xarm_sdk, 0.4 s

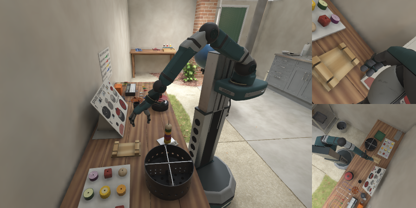R -56 -638 988, 0 0 -100, -20 -98 0, 72, tips 15 3 124, 24 90 125, 6 90 125. Base. Camera 581 -876 1488, -77 41 -48, 46 89 2
arm.set_servo_cartesian([-56.3, -637.9, 988.3, -179.9, 0.1, -11.6])
arm.set_gripper_position(637)
arm.move_thumb(15.0, 3.4, 124.2)
arm.move_index(24.0, 90.3, 125.3)
arm.move_middle(6.2, 90.3, 125.4)
base.move(0.0, 0.0, 0.0)

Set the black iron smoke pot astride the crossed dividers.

arm.set_servo_cartesian([-58.3, -637.6, 988.1, -179.9, -0.1, -11.5])
arm.set_gripper_position(635)
arm.move_thumb(15.1, 3.5, 124.2)
arm.move_index(23.9, 90.5, 125.3)
arm.move_middle(6.2, 90.5, 125.4)
base.move(-34.3, 2.0, -7.1)
